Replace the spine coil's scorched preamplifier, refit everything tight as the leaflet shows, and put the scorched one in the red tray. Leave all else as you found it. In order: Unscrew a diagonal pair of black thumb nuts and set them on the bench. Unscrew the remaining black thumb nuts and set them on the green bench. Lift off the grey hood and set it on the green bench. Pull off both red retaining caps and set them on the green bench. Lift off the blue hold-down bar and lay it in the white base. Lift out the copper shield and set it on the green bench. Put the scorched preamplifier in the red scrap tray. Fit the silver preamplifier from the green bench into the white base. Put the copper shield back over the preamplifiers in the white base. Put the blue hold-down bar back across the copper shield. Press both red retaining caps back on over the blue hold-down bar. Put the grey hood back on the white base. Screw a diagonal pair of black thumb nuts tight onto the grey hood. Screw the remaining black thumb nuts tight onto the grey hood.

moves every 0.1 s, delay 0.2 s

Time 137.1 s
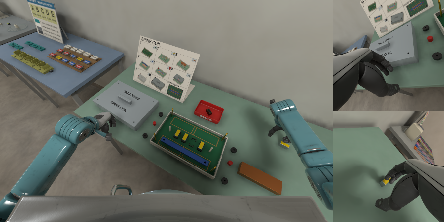C553 R644650321500600500590500457053t515513624i524581625m507581625e607589260 L440632322500600500499500400034t515478624i524429625m507429625e406599235 E500553

R514501491500512500500
R506500497
hold
R500500500
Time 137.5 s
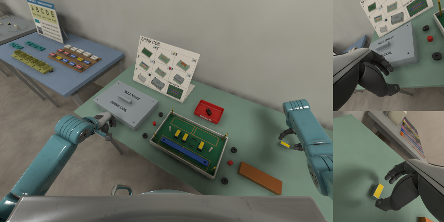C553 R653650315499600500576501435053t515513624i524581625m507581625e607585265 L440632322500600500499500400034t515478624i524429625m507429625e406599235 E500553

hold
R500501500
R501509501500498499500
R502517501500495499500
R501518501
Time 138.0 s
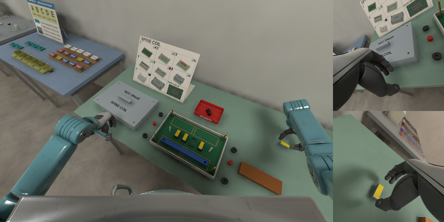C553 R653651315500600500576500435053t515513624i524581625m507581625e607585266 L440632322500600500499500400034t515478624i524429625m507429625e406599235 E500553

R500514501500498500500
R500508501
R500503500
hold
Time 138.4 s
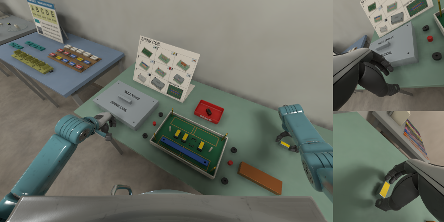C553 R654657316500600500579500438053t515513624i524581625m507581625e605585268 L440632322500600500499500400034t515478624i524429625m507429625e406599235 E500553

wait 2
Rt500506500i500495500m500495500
hold
Rt500506500i500495500m500495500
Rt500505500i500495500m500495500
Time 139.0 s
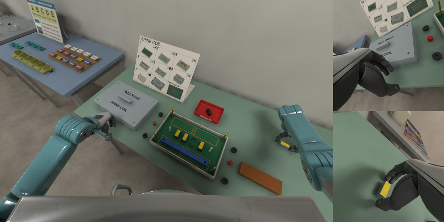C553 R654658316500600500579500438052t515513624i524580625m507580625e605585268 L440632322500600500499500400034t515478624i524429625m507429625e406599235 E500553

Rt500504500i500495500m500495500
Rt500504500i500495500m500495500
Rt500499500i500499500m500499500
Rt501505499i500498499m500498499
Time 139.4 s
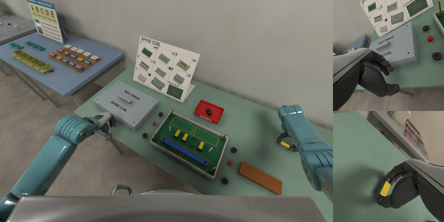C553 R654658316500600500579500438039t515520625i524573626m507573625e605585268 L440632322500600500499500400034t515478624i524429625m507429625e406599235 E500553

Rt501511498i499496499m500496499
Rt501514497i499494499m499495498
R500499500
R500497500t501513498i499492499m500493498
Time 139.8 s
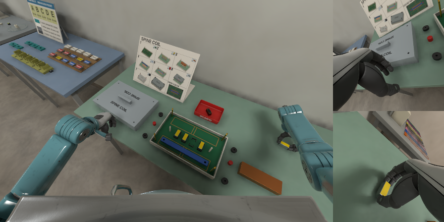C553 R654658315500600500579500438036t515521624i524572625m507572625e605585268 L440632322500600500499500400034t515478624i524429625m507429625e406599235 E500553

R496491500500499500500
R489483500500496500500
R476479501500490500500e509508474
R461478501500483500500
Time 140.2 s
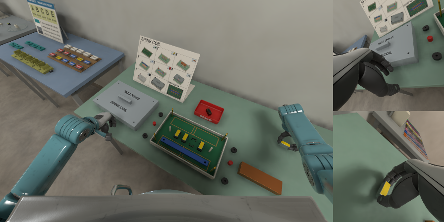C553 R653655316500600500579500439035t515521624i523571626m507571625e606586267 L440632322500600500499500400034t515478624i524429625m507429625e406599235 E500553

R450480501499479501500
R446481501499478501500
R445482501499477501500
R445482502500477501500
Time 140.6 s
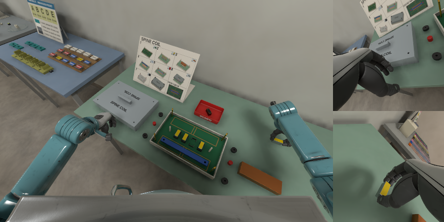C553 R636646316501600500592499461035t515521625i523571626m507571625e608590255 L440632322500600500499500400034t515478624i524429625m507429625e406599235 E500553

R445482502500477501500e500503492
R445482502500477501500e499501497
R445482502500477500500e497502501
R445482502499477500500e494503505
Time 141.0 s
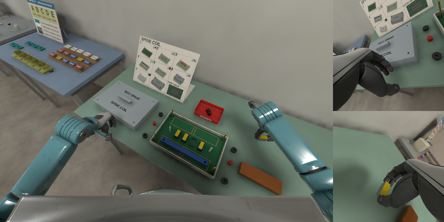C553 R613638317501600500600499493035t515521625i523571626m507571625e608593248 L440632322500600500499500400034t515478624i524429625m507429625e406599235 E500553

R446483503500478501500e504492516
R450485503500479501500e516477527
R453489501499480501500e515475531
R451494501499479501500e500488526
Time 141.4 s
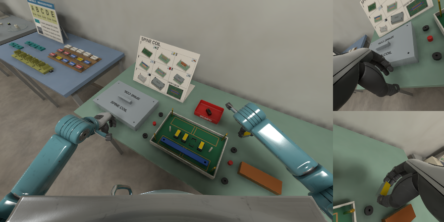C553 R590631317501600501597499526035t515521625i523571626m507571625e608592251 L440632322500600500499500400034t515478624i524429625m507429625e406599235 E500553

R447500501500478501500e486502519
R445509502500477501500e479509514
R447518502500478501500e477512511
R450527502500479500500e476512508
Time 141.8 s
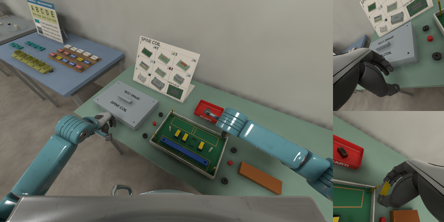C553 R569629318500600500584499554035t515521625i523571626m507571625e608587261 L440632322500600500499500400034t515478624i524429625m507429625e406599235 E500553

R453533501500480500500e477512505
R456534501500481501500e478510503
R461531501500484501500e480509503
R472522501500488501500
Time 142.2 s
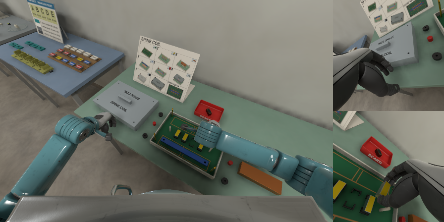C553 R548641318501600500564500577035t515521625i523571626m507571625e598592265 L440632322500600500499500400034t515478624i524429625m507429625e406599235 E500553

R482514501500492501500
R492507500t500514497i500494499m499495499
hold
hold
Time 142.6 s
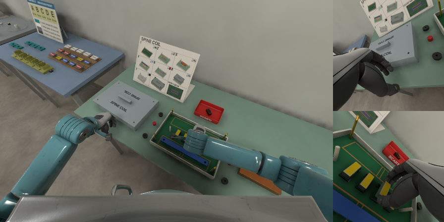C553 R537650319500600500551500586035t515521625i523571626m507571625e591595266 L440632322500600500499500400034t515478624i524429625m507429625e406599235 E500553

hold
R500502500501500499500
R500504500501500497500
R500505500
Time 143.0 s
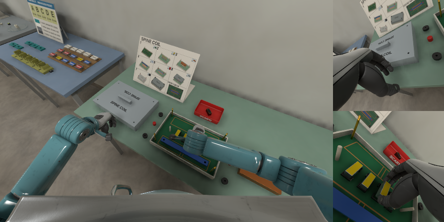C553 R537650318500600500551500586035t514521624i524571626m506572625e591595266 L440632322500600500499500400034t515478624i524429625m507429625e406599235 E500553

R500504500
R500504500
R500504500
R500504500
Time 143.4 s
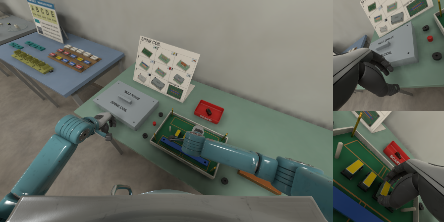C553 R537652319502600501551498586035t514521624i524571626m506572625e590596266 L440632322500600500499500400034t515478624i524429625m507429625e406599235 E500553

R500503500
hold
hold
Rt502510498i499495499m500495499
